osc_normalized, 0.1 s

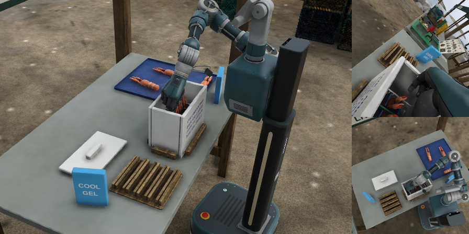R 269 238 193, 14 2 -99, -18 98 -1, 18, tips 15 24 125, 15 70 125, 6 43 74, -9 41 66, -21 39 60. Base. Camera -419 1312 1063, 43 -69 -58, -83 -55 4

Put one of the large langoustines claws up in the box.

[-0.001, 0.000, 0.092, 0.000, 0.000, 0.000, 0.63, 0.000, 0.000, 0.000, 0.000, 0.000, 0.000, 0.000, 0.000, 0.000, 0.000, 0.000, 0.000, 0.000, 0.000, 0.000, 0.000, 0.000, 0.000]
